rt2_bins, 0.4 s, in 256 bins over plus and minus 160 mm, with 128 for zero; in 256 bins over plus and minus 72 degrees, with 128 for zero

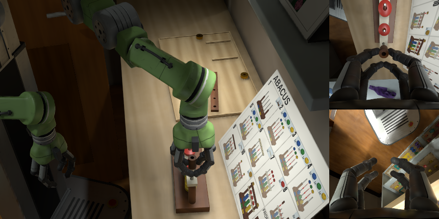R 168 -186 42, 0 0 -100, 46 89 0, 30, tips 18 -23 146, 18 23 147, -18 23 147, -18 -23 147. L 559 -177 183, 0 0 -100, 95 32 0, 14, tips 18 14 146, 18 -16 146, -18 -6 146, -18 5 146. Base. Camera 721 -854 982, -24 71 -66, 96 29 -4

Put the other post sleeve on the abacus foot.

0 128 128 128 128 128 128 194 128 128 128 128 128 128 128 128 128 128 128 128 128 128 101 128 129 128 255 128 128 128 128 128 128 128 128 128 128 128 128 128 128 128
